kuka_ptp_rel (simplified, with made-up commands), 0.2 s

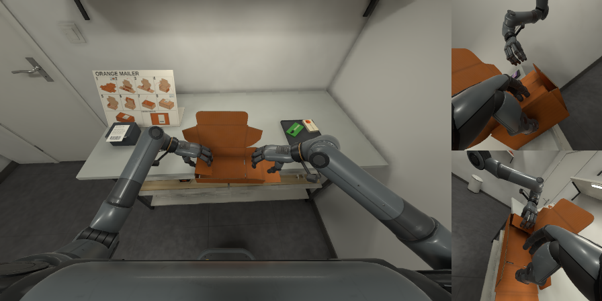R joints -1 59 -15 133 80 -55 -30, 435 -146 939, 9 21 -97, 36 91 23, 45, tips 17 16 124, 26 78 125, 6 78 125, -15 78 121. L joints 12 25 -10 103 80 -86 -64, 489 108 882, 0 -33 -95, 1 95 -33, 52, tips 17 -15 124, 27 -83 124, 6 -85 124, -16 -80 121. Torso joints 697. Base. Head 0 52. Camera 122 -1 1445, 62 0 -79, 0 -100 0

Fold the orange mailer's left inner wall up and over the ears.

R: PTP_REL {A1 7.39, A2 -4.15, A3 -10.90, A4 1.60, A5 -16.93, A6 -2.93, A7 17.47}
R: GRIP(52.9)
R: SET_thumb({thumb_x -0.1, thumb_y -3.4, thumb_z 0.0})
R: SET_index({index_x 0.2, index_y 2.1, index_z 0.0})
R: SET_middle({middle_x 0.0, middle_y 2.2, middle_z 0.0})
R: SET_ring({ring_x -0.2, ring_y 2.1, ring_z 0.0})
L: GRIP(37.4)
